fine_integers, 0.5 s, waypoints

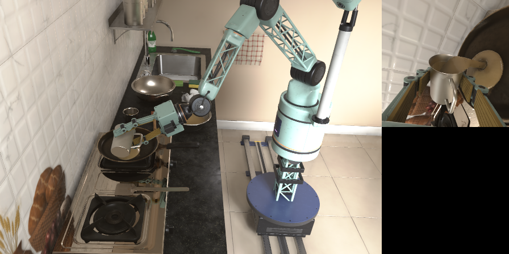R 925 610 263, 90 24 -37, -30 -28 -91, 77. Base. Camera 661 1779 1083, 0 -84 -54, -100 -2 4
92478,61039,26260,-17739,10990,-9649,7707,0,0,0

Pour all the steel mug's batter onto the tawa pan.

92897,60434,25970,-16193,12573,-8362,6557,6,2,-4
